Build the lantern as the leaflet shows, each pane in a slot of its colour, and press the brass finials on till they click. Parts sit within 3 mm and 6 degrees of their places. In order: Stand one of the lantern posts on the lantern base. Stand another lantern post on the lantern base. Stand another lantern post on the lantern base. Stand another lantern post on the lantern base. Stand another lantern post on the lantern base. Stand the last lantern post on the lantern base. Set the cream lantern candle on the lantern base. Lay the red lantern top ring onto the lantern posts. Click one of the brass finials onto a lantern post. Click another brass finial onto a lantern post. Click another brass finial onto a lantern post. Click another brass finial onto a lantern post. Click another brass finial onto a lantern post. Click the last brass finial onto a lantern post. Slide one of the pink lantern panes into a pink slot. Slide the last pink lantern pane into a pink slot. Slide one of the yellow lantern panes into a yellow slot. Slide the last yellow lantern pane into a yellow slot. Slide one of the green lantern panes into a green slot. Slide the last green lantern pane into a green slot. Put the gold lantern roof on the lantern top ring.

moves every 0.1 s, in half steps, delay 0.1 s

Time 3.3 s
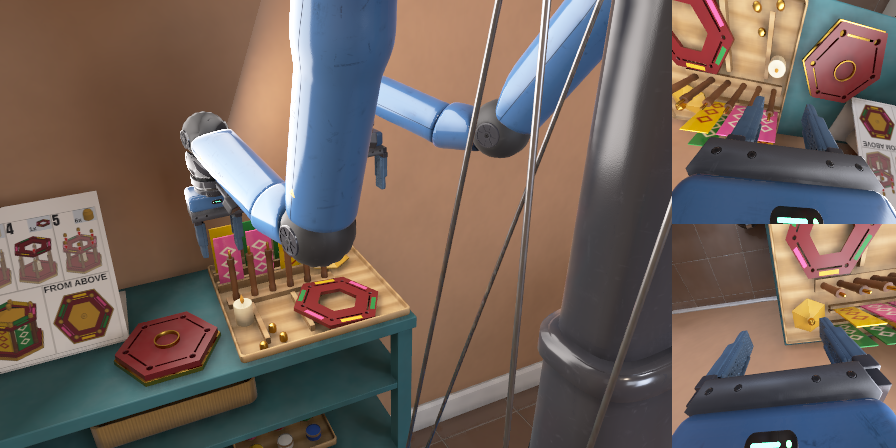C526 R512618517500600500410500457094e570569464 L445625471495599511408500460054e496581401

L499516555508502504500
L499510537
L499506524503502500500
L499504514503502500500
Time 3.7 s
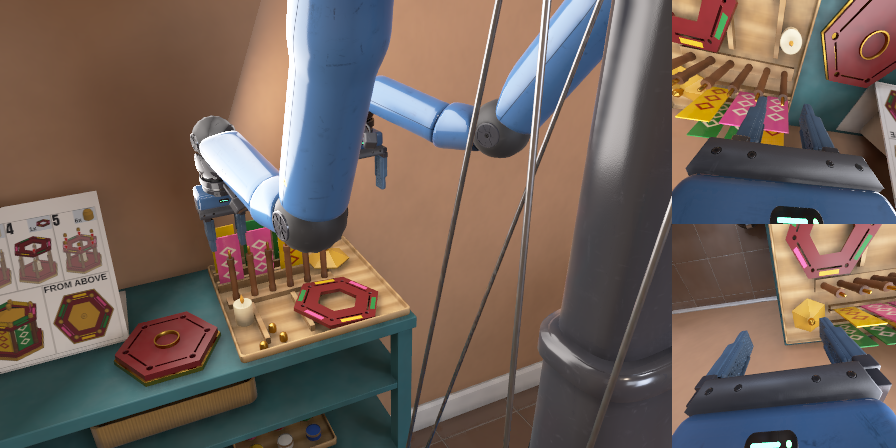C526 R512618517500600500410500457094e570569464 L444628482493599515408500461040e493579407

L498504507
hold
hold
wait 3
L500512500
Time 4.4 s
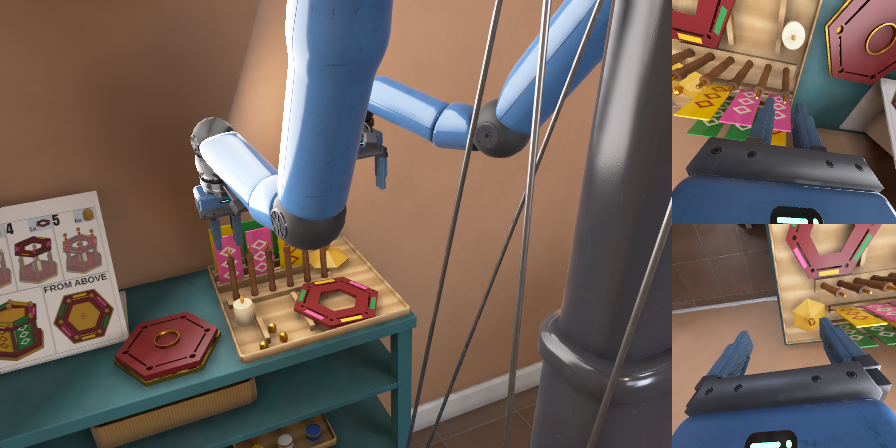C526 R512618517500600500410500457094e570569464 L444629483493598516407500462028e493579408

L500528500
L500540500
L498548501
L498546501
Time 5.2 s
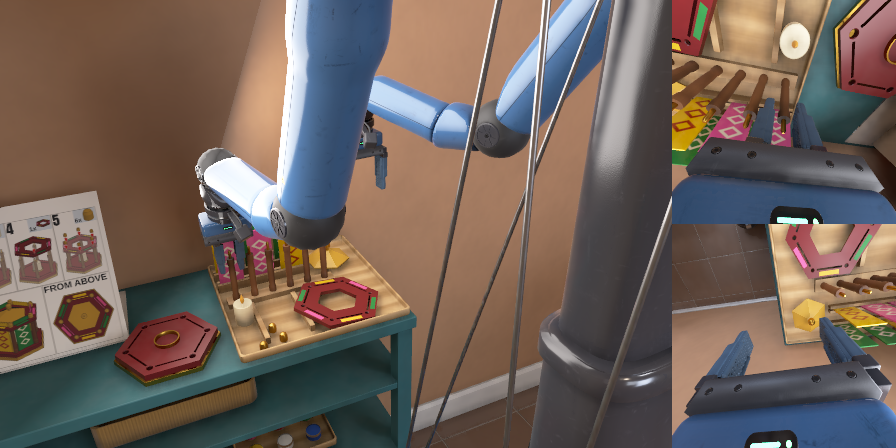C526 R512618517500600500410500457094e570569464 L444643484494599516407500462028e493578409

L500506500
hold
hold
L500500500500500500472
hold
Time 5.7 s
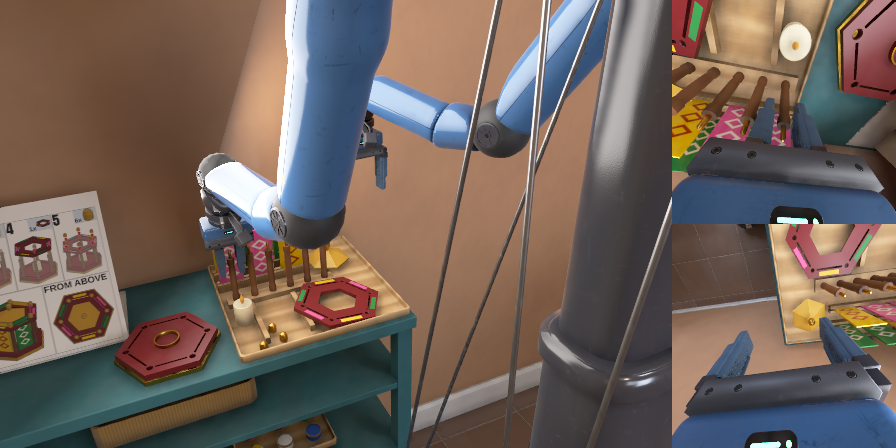C526 R512618517500600500410500457094e570569464 L444645484493598516407500462028e492578409

L500500500
hold
hold
hold
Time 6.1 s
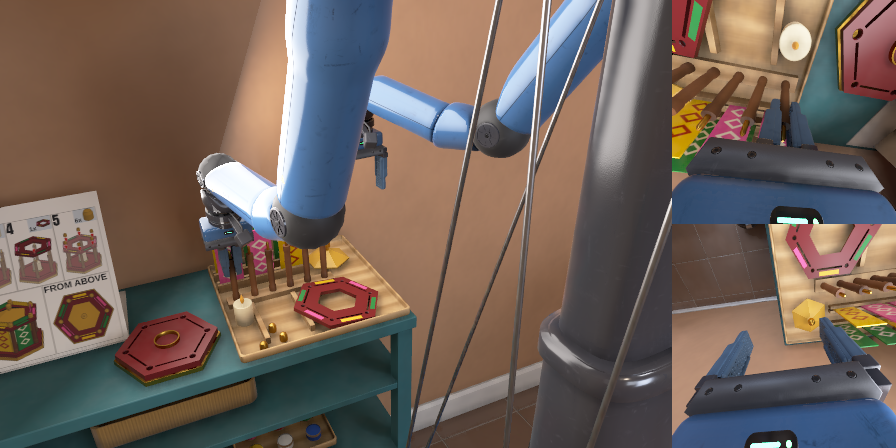C526 R512618517500600500410500457094e570569464 L444645484493598516407500462014e492578409

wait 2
L500484500
L496470495
L478462476
L458462457
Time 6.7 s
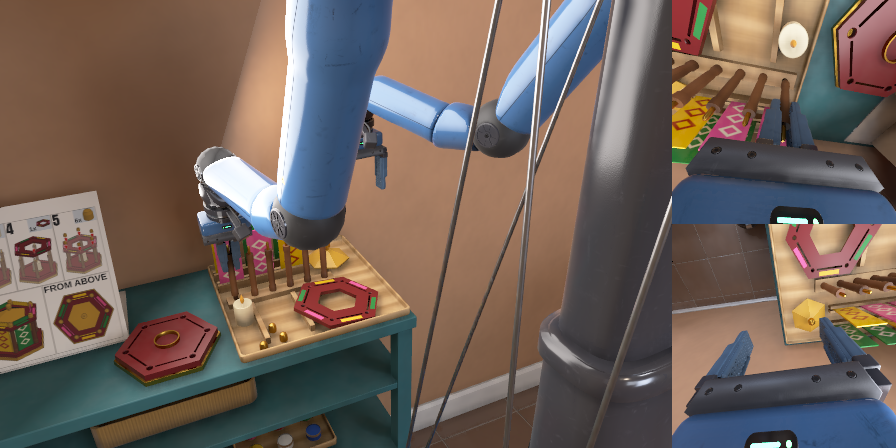C526 R512618517500600500410500457094e570569464 L443641483493598516407500462014e493578408

L439470441
L429482431
L424492428
L424498428
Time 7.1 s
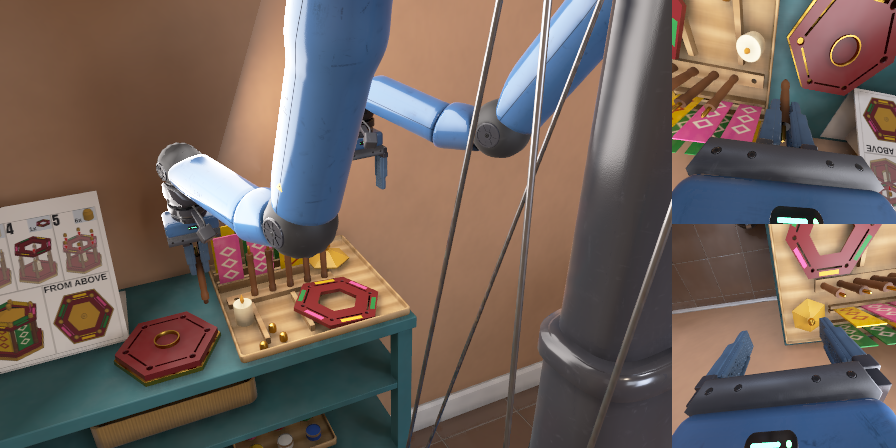C526 R512618517500600500410500457094e570569464 L429636469494598516407500462014e490579404

L425500427
L425500427
L428500430
L434504435
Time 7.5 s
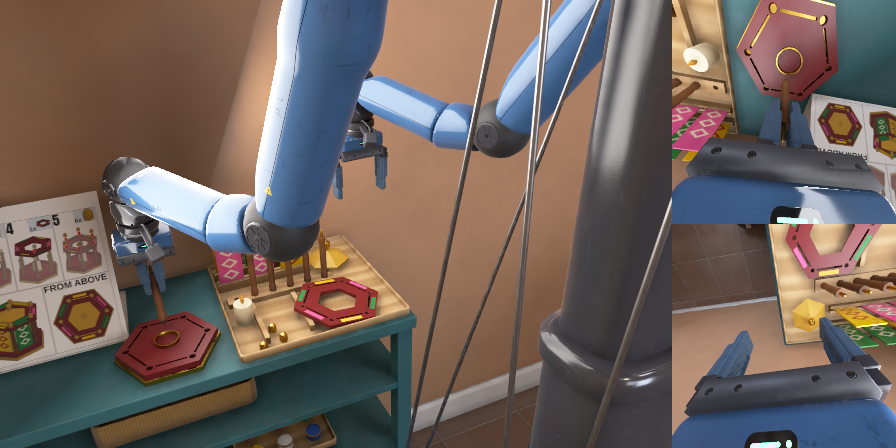C526 R512618517500600500410500457094e570569464 L412636453494598516407501462014e484578401

L444506447
L460506460
L474506475
L485508484
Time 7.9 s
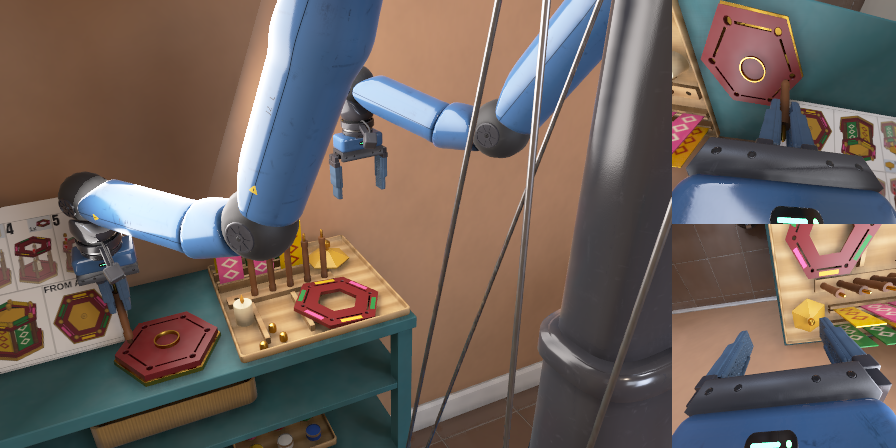C526 R512618517500600500410500457094e570569464 L401637443494598516407500462014e478576400

L492508493
L497506497
hold
L500500500
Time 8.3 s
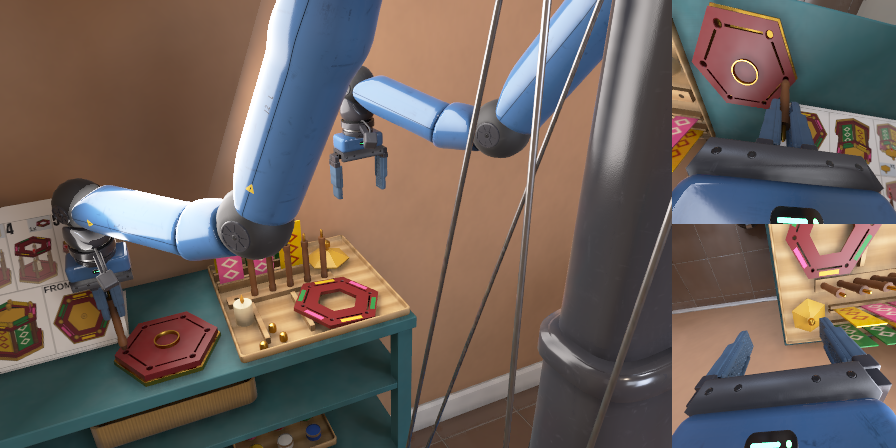C526 R512618517500600500410500457094e570569464 L400639441494598516407500462014e476576399

hold
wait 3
L502508499
L502516499
L500520500
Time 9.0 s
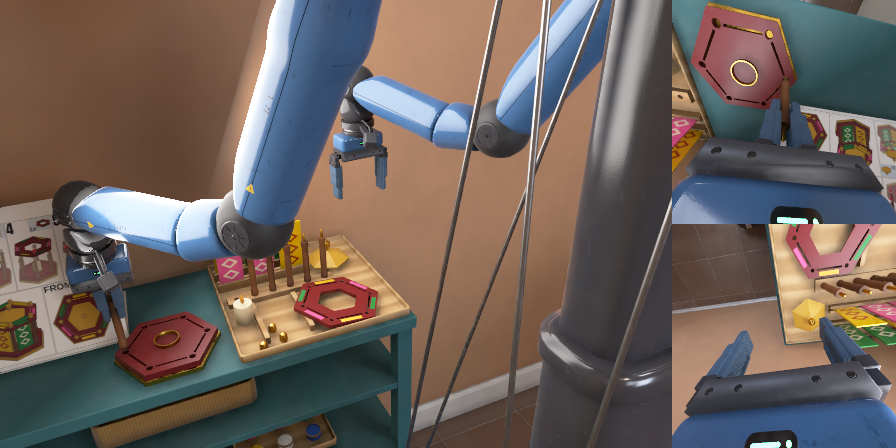C526 R512618517500600500410500457094e570569464 L400640441494599516407500462014e476576399

L500520500
hold
L500504500
L500500500
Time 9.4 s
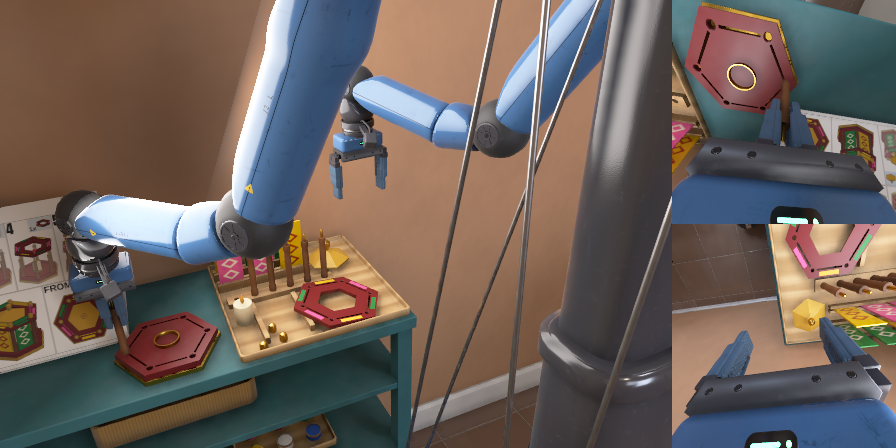C526 R512618517500600500410500457094e570569464 L400643441494599516407500462014e476576399

hold
L500500500500500500514
hold
hold
hold
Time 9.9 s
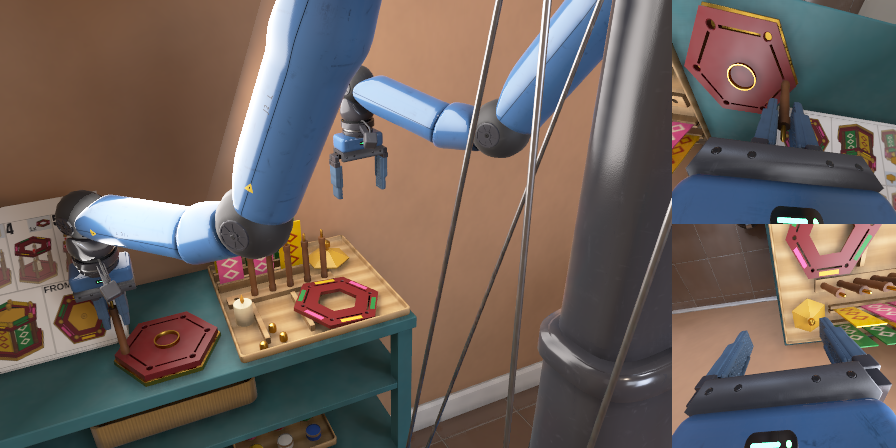C526 R512618517500600500410500457094e570569464 L400644441494599516407500462027e476576399

L500496500
L500484500
L503468500
L505442503
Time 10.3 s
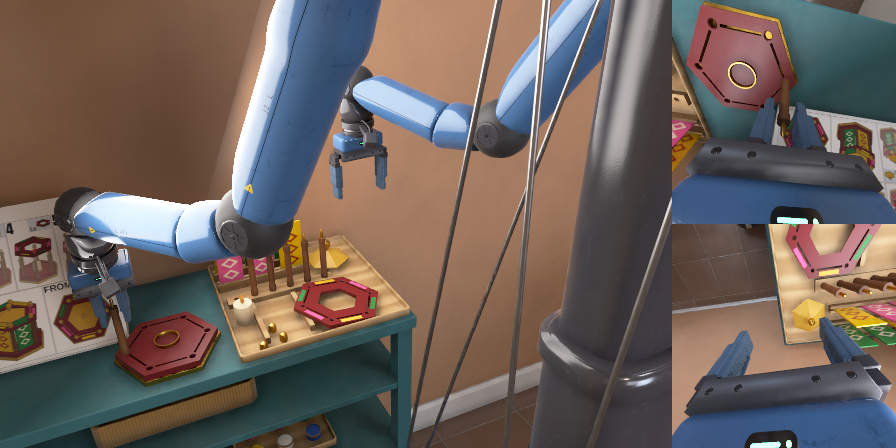C526 R512618517500600500410500457094e570569464 L400641441493598516407500462028e476576399

L513420510
L530418524
L547430539
L561452553
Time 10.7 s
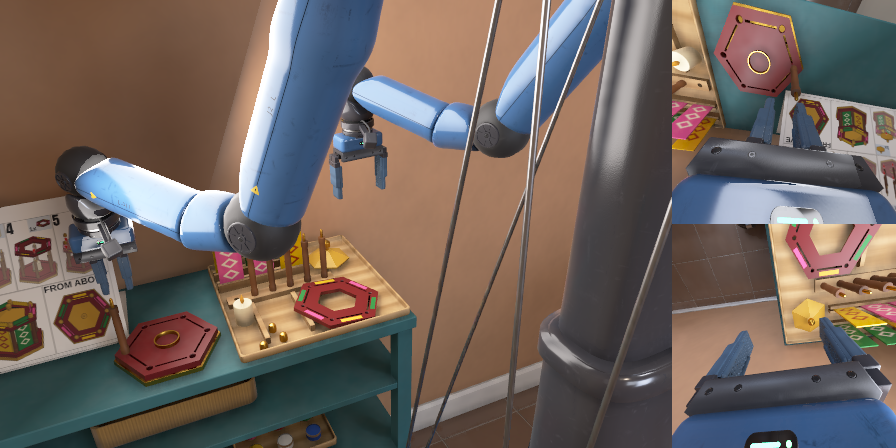C526 R512618517500600500410500457094e570569464 L404625445493598516408500462028e479577400

L572476563
L577496566
L577508566
L576516565
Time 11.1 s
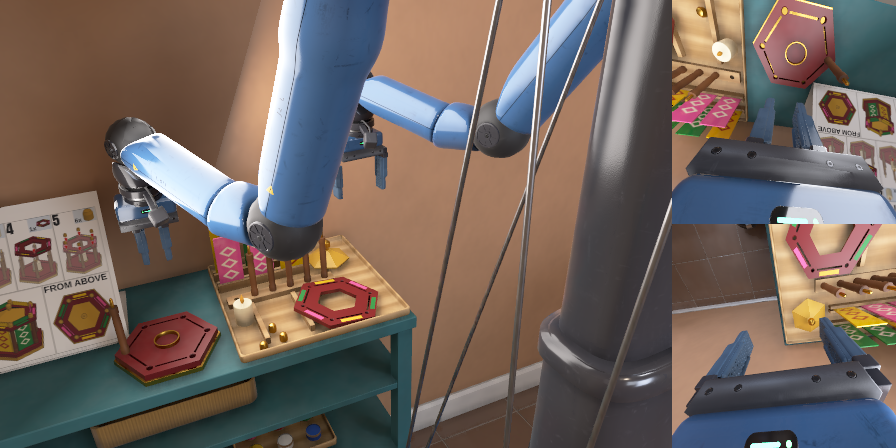C526 R512618517500600500410500457094e570569464 L420621459493599516408500462028e485578402

L576518565
L576518565
L574516563
L570516561
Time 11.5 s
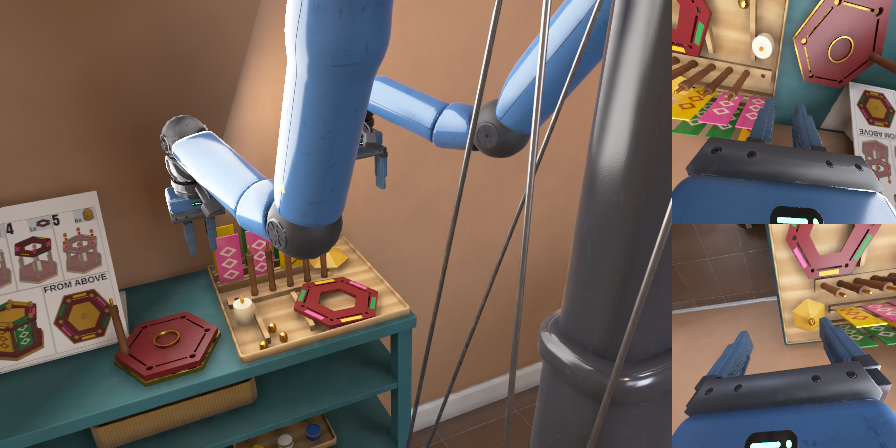C526 R512618517500600500410500457094e570569464 L437625473493599516408500462028e492579404

L564516556
L552510545
L539508533
L525506521
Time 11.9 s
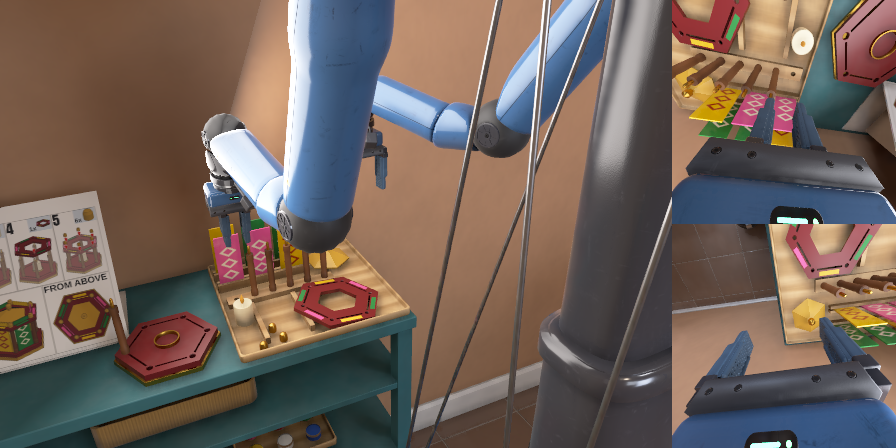C526 R512618517500600500410500457094e570569464 L450628485493599516408500462028e495579407

L517502515
L509502508
L505502503
hold
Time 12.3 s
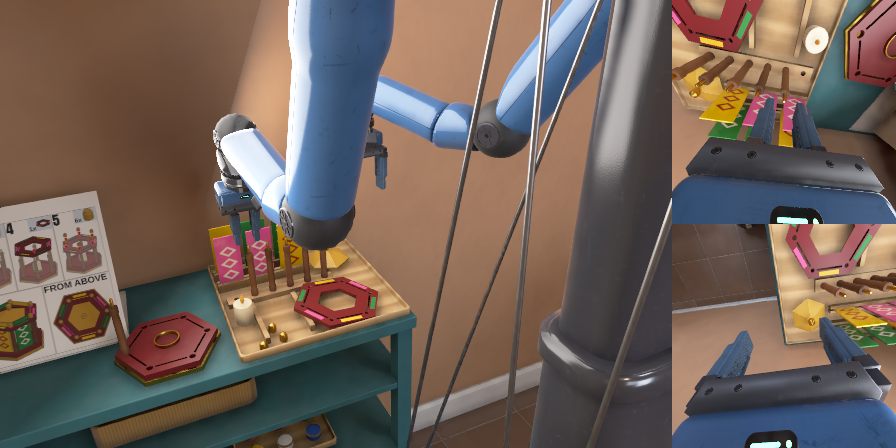C526 R512618517500600500410500457094e570569464 L453629487493599516408500462028e496579409

L500500500
hold
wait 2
L500512500
L500528500
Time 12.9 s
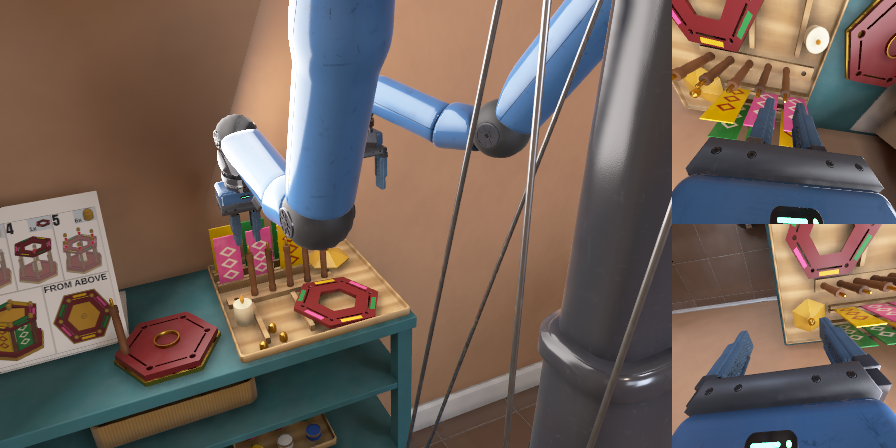C526 R512618517500600500410500457094e570569464 L453629488493598516407500462028e496579409

L500540500
L499548498
L499546498
L502540499
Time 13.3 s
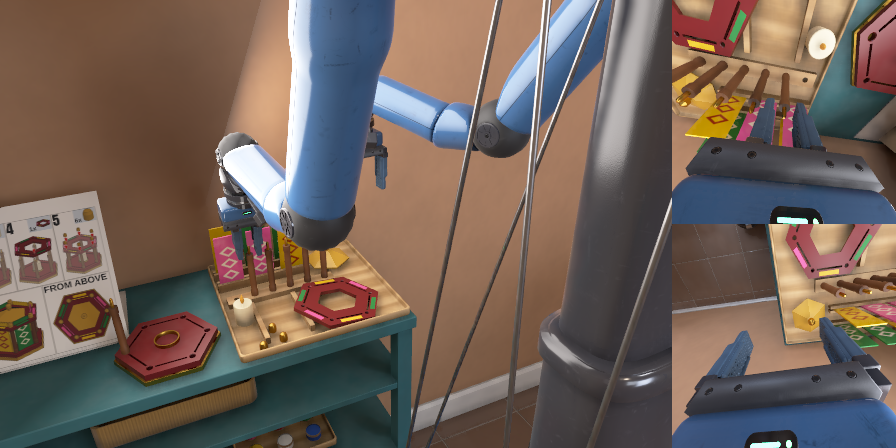C526 R512618517500600500410500457094e570569464 L453639488494599516407500462028e496579408

L502528499
L500520500
L500512500
L500506500
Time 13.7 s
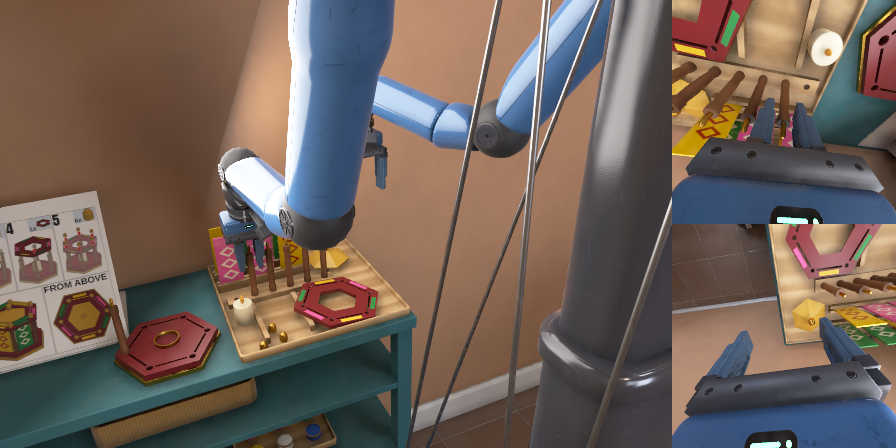C526 R512618517500600500410500457094e570569464 L453645488494599516407500462028e495579409

hold
hold
L500500500500500500472
hold
hold
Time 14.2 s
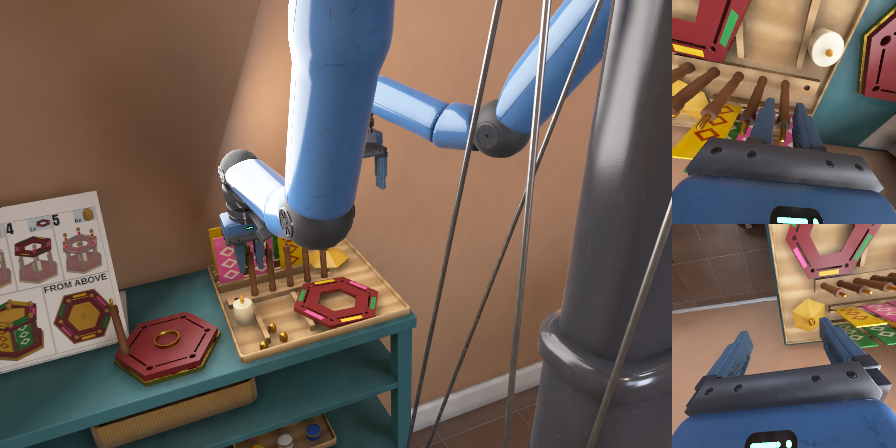C526 R512618517500600500410500457094e570569464 L453645488494599516407500462028e495579409

hold
hold
hold
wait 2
L502484499
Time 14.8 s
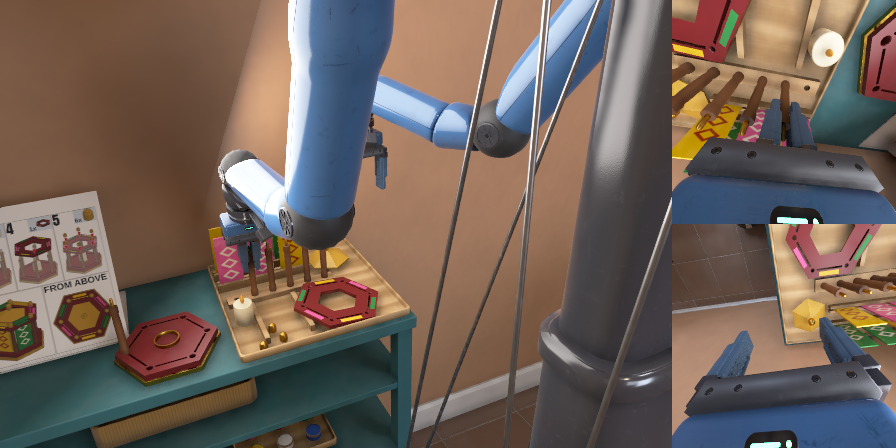C526 R512618517500600500410500457094e570569464 L453645488494599516407500462014e495579409

L499468496
L488452482
L474444462
L460458438
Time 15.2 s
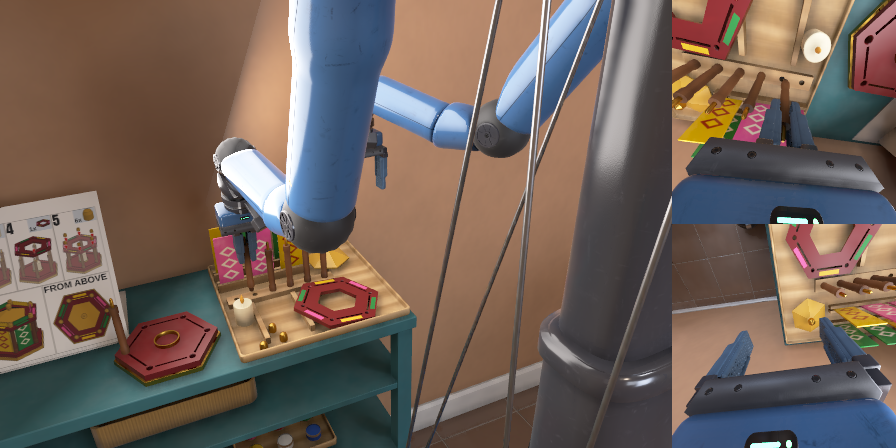C526 R512618517500600500410500457094e570569464 L451637485493598516407500462014e496579407

L449478421
L443496415
L443504414
L443510414
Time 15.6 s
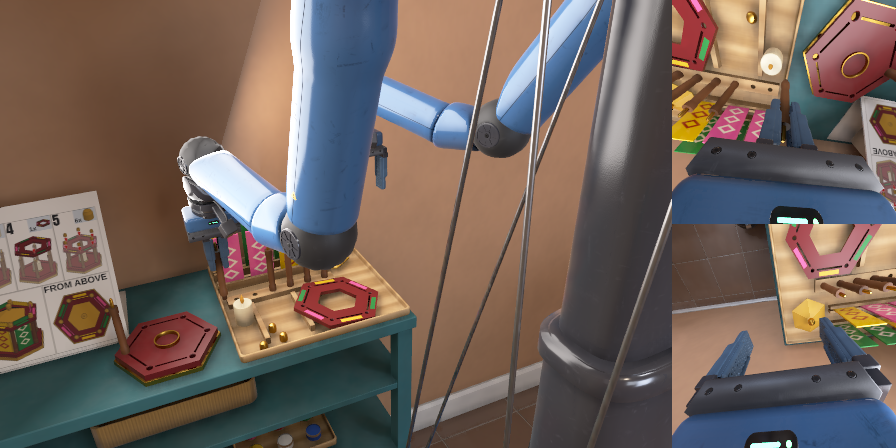C526 R512618517500600500410500457094e570569464 L440633468494598516407501462014e496581400

L443512414
L443512415
L445512416
L447512419
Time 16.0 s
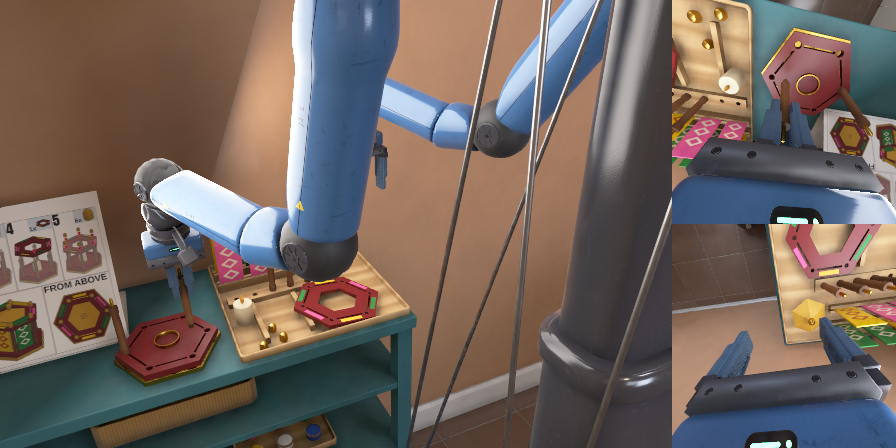C526 R512618517500600500410500457094e570569464 L427636449494598516407501462014e496582394

L452510425
L461508439
L469506456
L479504471
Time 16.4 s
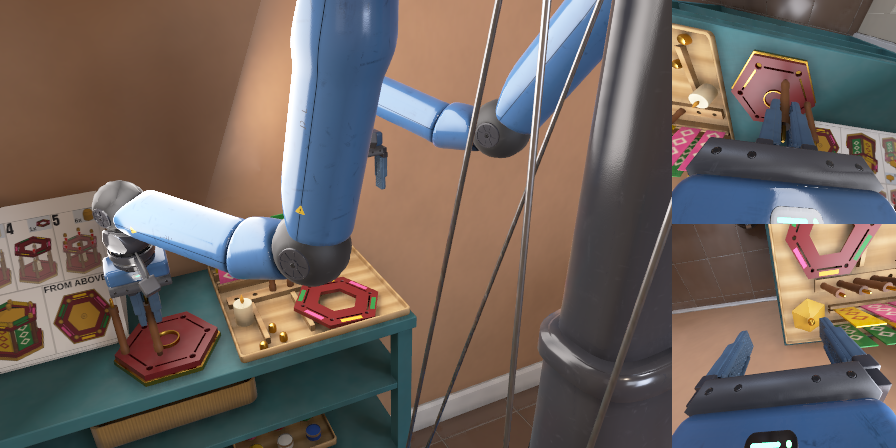C526 R512618517500600500410500457094e570569464 L417638434494598516407500462014e494582392

L486502480
L493500488
L496500495
L499502498
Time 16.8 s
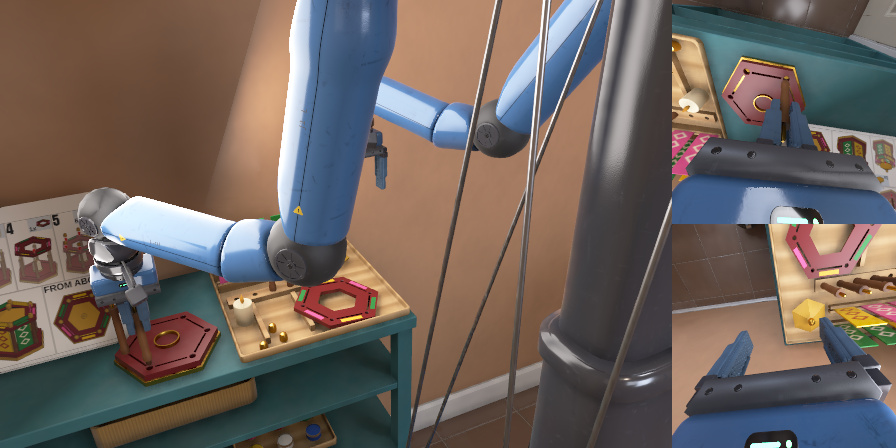C526 R512618517500600500410500457094e570569464 L415639430494599516407500462014e493581391

hold
hold
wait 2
L500504500
L500508500
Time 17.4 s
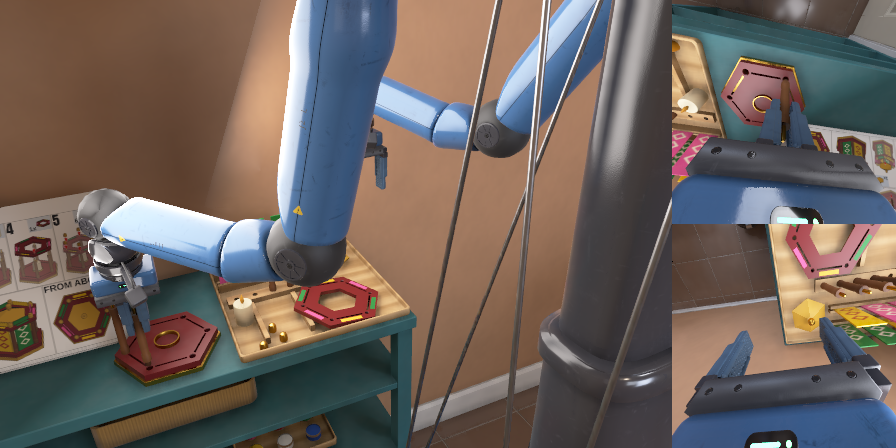C526 R512618517500600500410500457094e570569464 L415639430494599516407500462014e493581391

L500512500
L502516499
L502516499
L500514500
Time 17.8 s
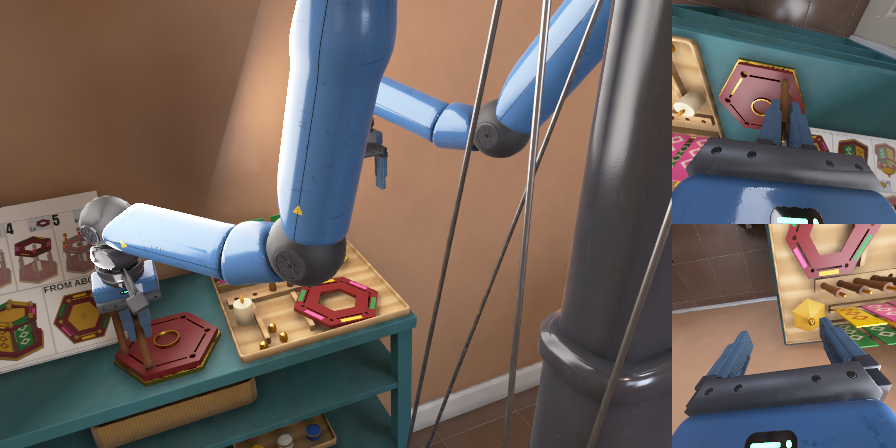C526 R512618517500600500410500457094e570569464 L415642430494599516407500462014e493581391

hold
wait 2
L500500500500500500514
hold
hold
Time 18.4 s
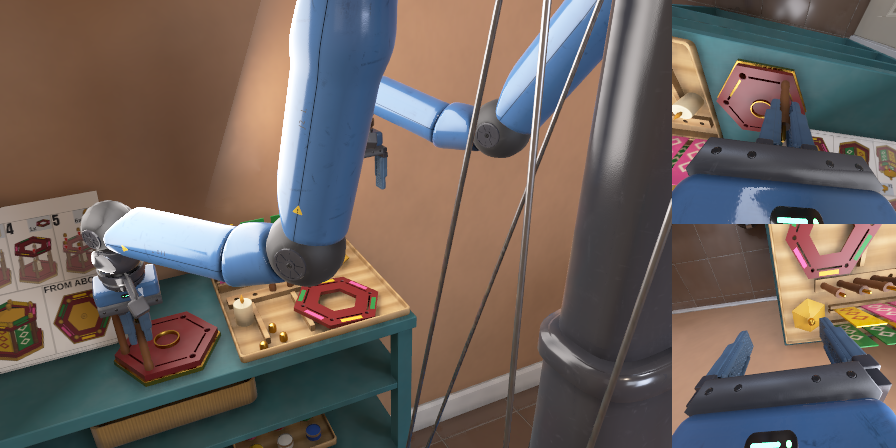C526 R512618517500600500410500457094e570569464 L415644430494599516407500462014e493581391

hold
hold
hold
L502490499
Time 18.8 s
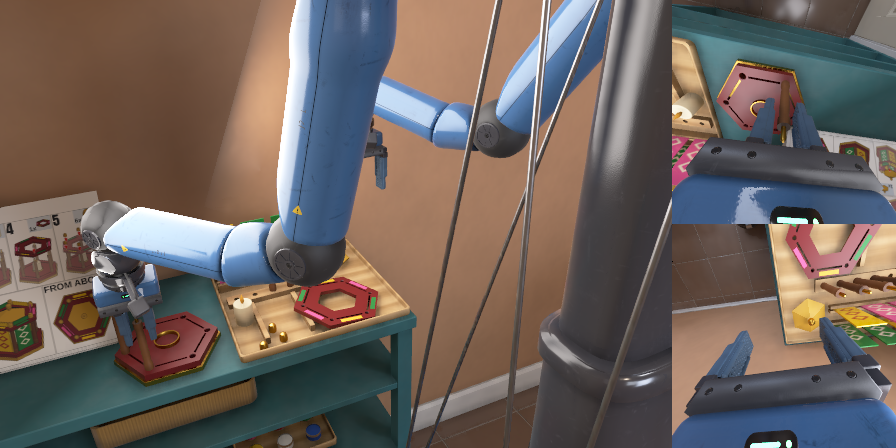C526 R512618517500600500410500457094e570569464 L415644430494599516407500462028e493581391

L502474499
L503450503
L508424509
L520414525
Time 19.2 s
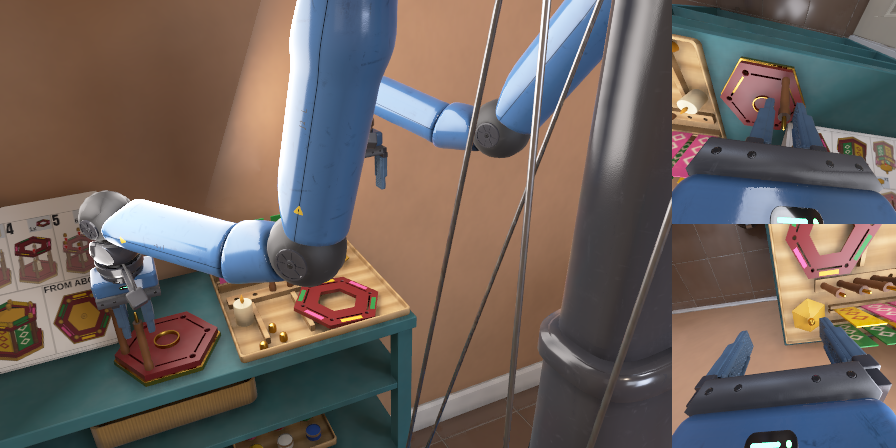C526 R512618517500600500410500457094e570569464 L415640430494599516407500462028e493581391

L535420546
L550442565
L560470577
L565492584
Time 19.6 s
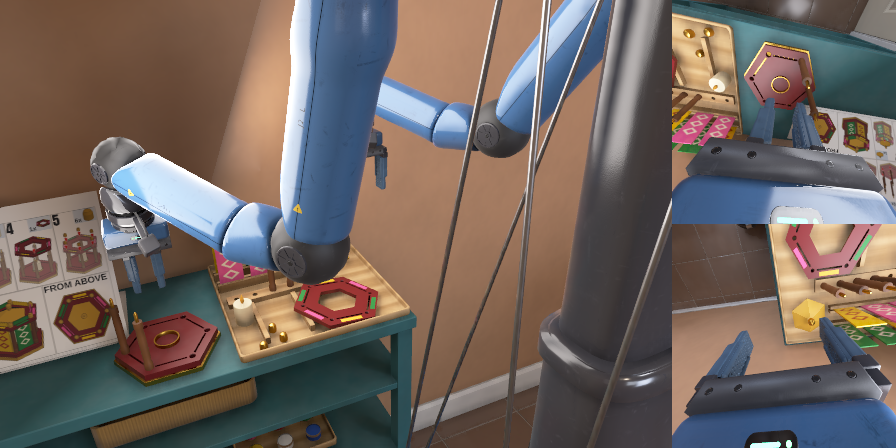C526 R512618517500600500410500457094e570569464 L422621439493599516408500462028e494582393

L567506585
L565514584
L565518584
L564518585
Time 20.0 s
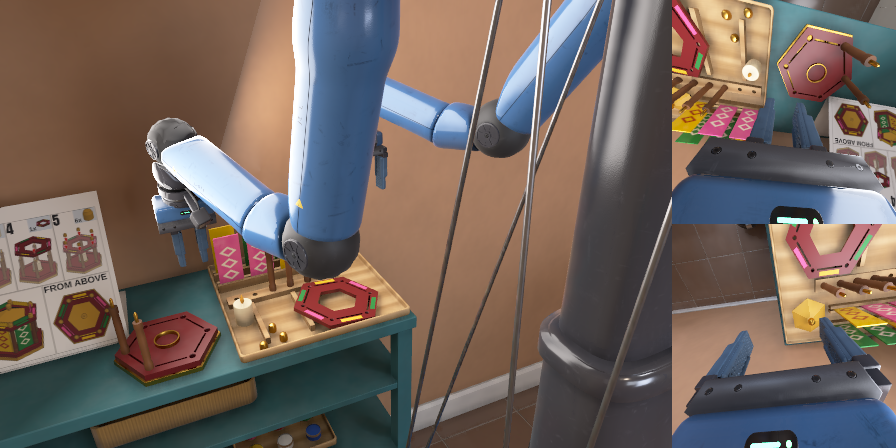C526 R512618517500600500410500457094e570569464 L435621456493599515408500462028e497582396

L564516585
L565516584
L563516580
L555514571
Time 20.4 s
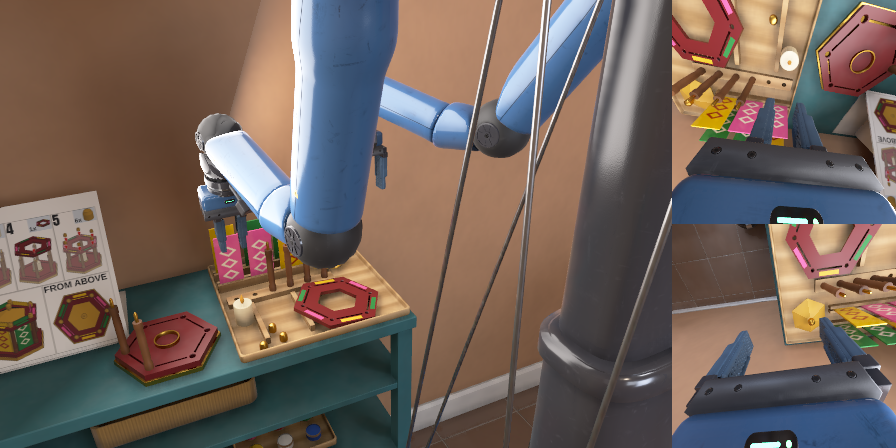C526 R512618517500600500410500457094e570569464 L451625476493599515408500462028e498581401

L543510556
L529506539
L520504525
L513504516
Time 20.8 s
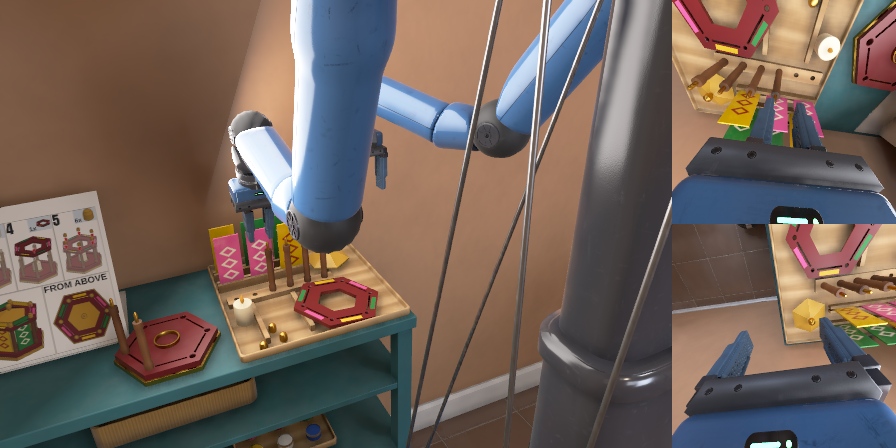C526 R512618517500600500410500457094e570569464 L460628489493599515408500462028e498579408

L506502508
L504502505
hold
hold
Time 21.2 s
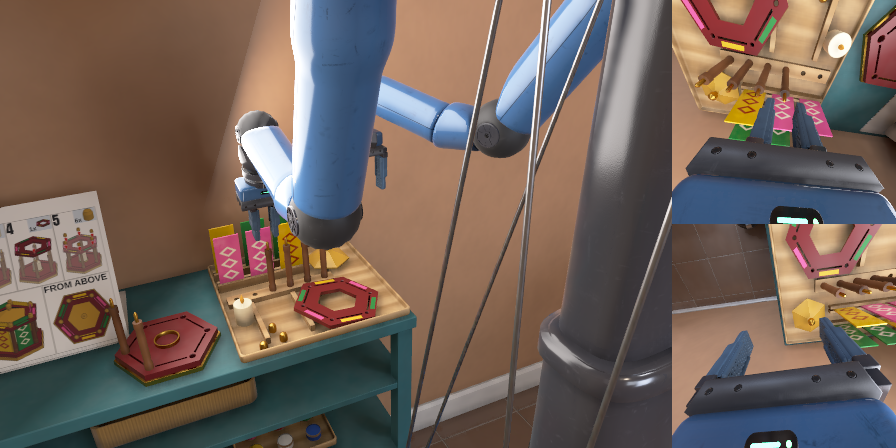C526 R512618517500600500410500457094e570569464 L462629492493599516408500462028e498579409

hold
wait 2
L500512497
L500528497
L500540497
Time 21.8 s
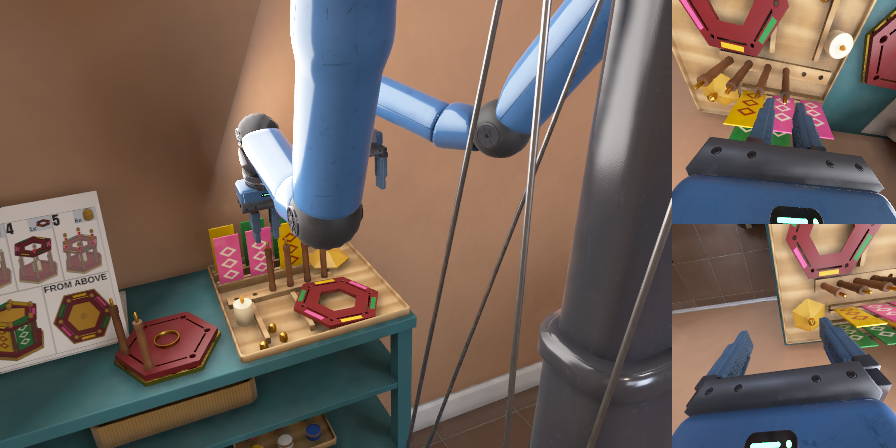C526 R512618517500600500410500457094e570569464 L462631491494599516407500462028e498579409

L500548500
L500546500
L500540500
L502530499
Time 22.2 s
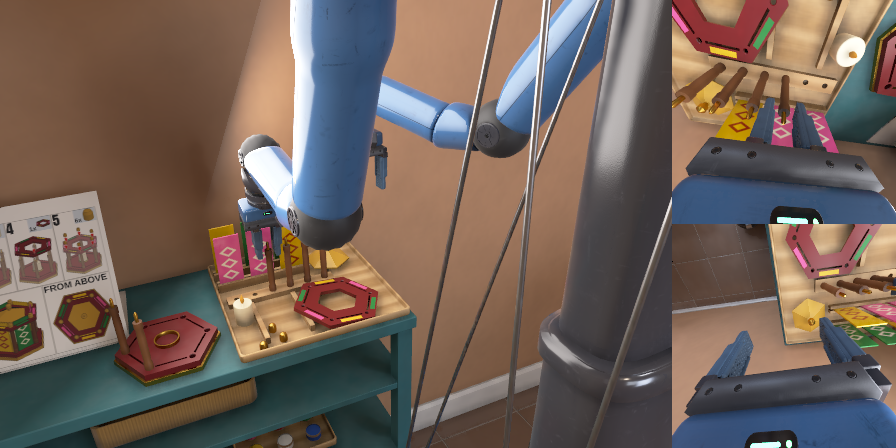C526 R512618517500600500410500457094e570569464 L462641491494599516407500462028e498579409

L502520499
L500512500
L500506500
hold
